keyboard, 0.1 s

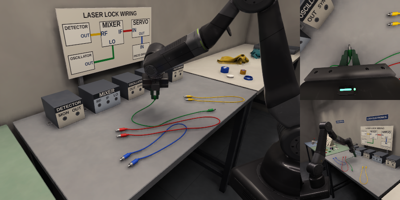R 23 386 822, 0 94 35, 100 -1 2, 12. Base. Camera 462, 0 44 90, 100 0 0

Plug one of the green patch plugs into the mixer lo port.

> a25 f3 s2 q7 x11
